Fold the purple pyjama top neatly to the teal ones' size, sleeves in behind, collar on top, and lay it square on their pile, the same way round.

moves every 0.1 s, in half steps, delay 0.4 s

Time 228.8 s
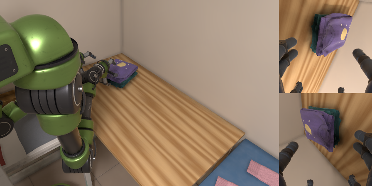C539 R469661493523568570468573440100t500441646i512558647m488558647e452670364 L439661508542568560530427562100t500559646i512442647m488442647e357671405

R496450476t500496500i500505500m500505500 L491450481t500504500i500496500m500496500
R497462482 L493462485t500504500i500496500m500496500
R498474488 L496474489
R499484492t500499500 L497484492
hold
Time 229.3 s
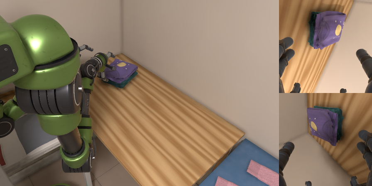C539 R467648487523568570468573440114t500434646i512565647m488565647e452670365 L436648503542568560530427562112t500565646i512436647m488436647e358671407

hold
hold
hold
hold
hold
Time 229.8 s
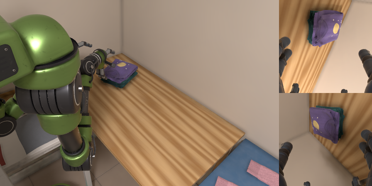C539 R467643485523568570468573440120t500431646i512568647m488568647e452670366 L435643501542568560530427562120t500569645i512432647m488432647e360671408

hold
hold
hold
hold
hold
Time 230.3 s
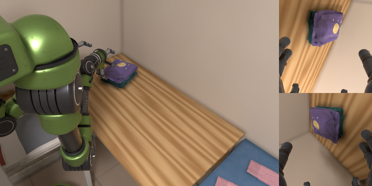C539 R467643485523568570468573440120t500431646i512568647m488568647e452670366 L435643501542568560530427562120t500569645i512432647m488432647e360671408

hold
hold
hold
hold
hold
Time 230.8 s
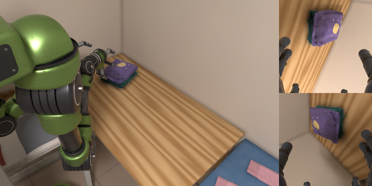C539 R467643485523568570468573440120t500431646i512568647m488568647e452670366 L435643501542568560530427562120t500569645i512432647m488432647e360671408

done
